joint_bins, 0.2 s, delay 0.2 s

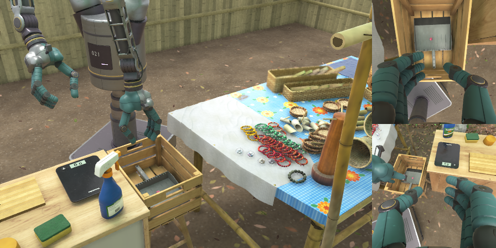R joints -22 52 -13 114 106 25 -66, 669 171 999, 27 62 -74, 92 -40 0, 70, tips 0 -51 232, 37 48 235, 0 48 235, -37 48 235. L joints 3 60 -31 123 -4 -17 131, 484 429 754, 13 17 -98, 82 -57 1, 59, tips 0 45 232, 37 -43 235, 0 -43 235, -37 -43 235. Torso joints 215. Camera 1644 1142 1668, -78 -33 -53, -39 92 1

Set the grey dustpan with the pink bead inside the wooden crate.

128 128 128 128 128 128 128 89 128 128 128 128 128 128 128 128 128 128 128 128 127 128 127 128 129 129 128 75 128 128 128 128 128 128 128 128 128 128 128 128 128
